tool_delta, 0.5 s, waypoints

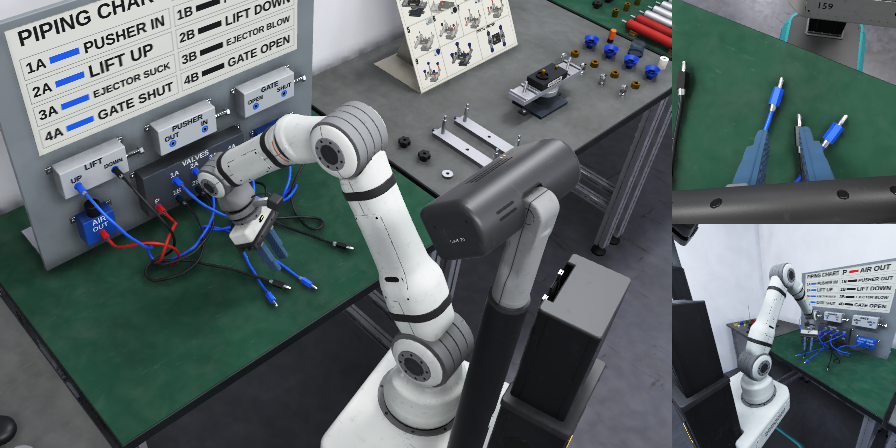R -71 1161 1098, 49 86 -16, -32 1 -95, 28. Base. Camera 1222, 3 69 72, 100 -4 0

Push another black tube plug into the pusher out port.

R495509511499495501501 B500500500
